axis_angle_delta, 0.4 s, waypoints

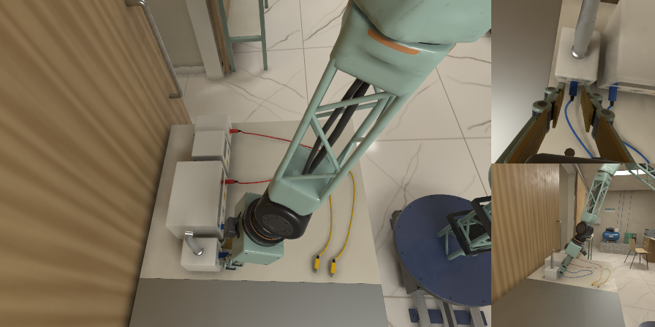R 908 67 55, 43 -7 -90, -17 -99 -1, 32. Base. Camera 806 285 818, 3 -53 -85, -99 13 -11

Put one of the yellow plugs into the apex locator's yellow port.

position: -3.8 0.7 3.1; rotation: -0.37 -0.16 0.92 11.4
